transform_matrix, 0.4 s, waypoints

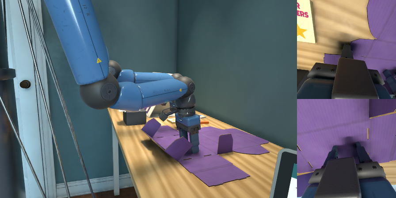R 502 -76 17, 14 0 -99, 1 -100 0, 59. L 595 165 17, 8 -6 -100, 1 -100 6, 0. Base. Camera 111 -692 309, 34 93 -16, 94 -35 0
right matrix: 0.990 0.007 0.139 0.502 0.007 -1.000 -0.002 -0.076 0.139 0.003 -0.990 0.017; gripper: 0.059
left matrix: 0.997 0.011 0.077 0.595 0.015 -0.998 -0.059 0.165 0.076 0.060 -0.995 0.017; gripper: 0.000
base: 0.000 0.000 0.000

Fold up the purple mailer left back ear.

right matrix: 0.990 0.008 0.140 0.503 0.009 -1.000 -0.005 -0.076 0.140 0.007 -0.990 0.007; gripper: 0.060
left matrix: 0.997 0.013 0.074 0.596 0.029 -0.973 -0.230 0.157 0.069 0.232 -0.970 0.034
